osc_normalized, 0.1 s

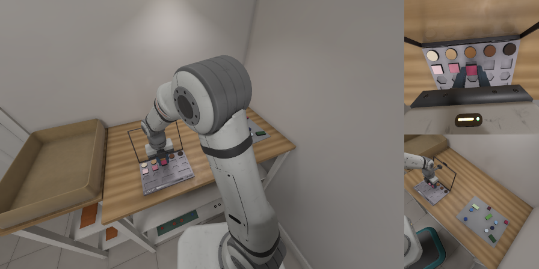R 434 287 840, 0 1 -100, 31 -95 -1, 26. Base. Camera 6 142 1408, 72 -7 -69, -9 -100 0

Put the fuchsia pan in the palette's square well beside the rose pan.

[0.002, -0.003, 0.002, 0.000, 0.000, 0.000, 0.61, 0.000, 0.000, 0.000]
